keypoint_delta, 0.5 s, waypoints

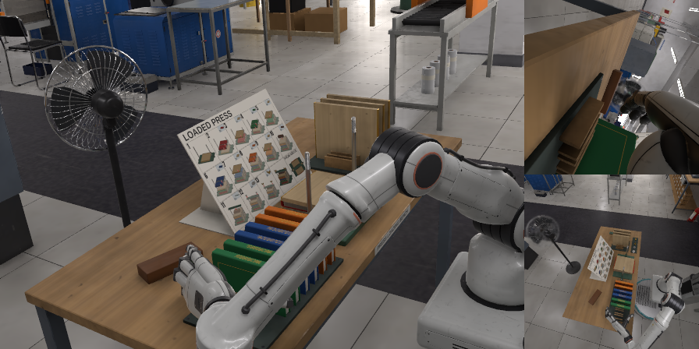R -92 687 969, 50 30 81, -85 0 52, 136, tips 22 -43 156, 30 175 157, 6 176 158, -18 177 153, -42 172 125. Base. Camera 762, -3 41 91, 100 8 0

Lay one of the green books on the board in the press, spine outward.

R516510528502500497503500499t500500500m500500499r500500500l500500500 B500500500
